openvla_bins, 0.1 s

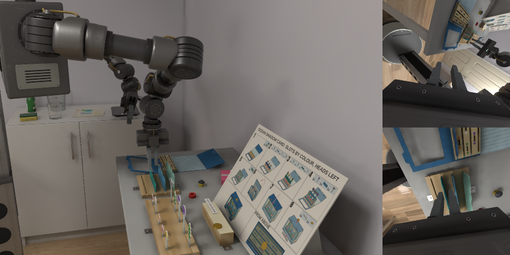R -140 126 1330, -1 95 30, 97 -7 25, 13. L -275 -37 1637, 8 78 -62, 32 -61 -73, 25. Base. Camera 602, 1 -95 -30

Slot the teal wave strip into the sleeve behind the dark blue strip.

128 136 123 128 128 128 29 128 128 128 128 128 128 57 128 128 128
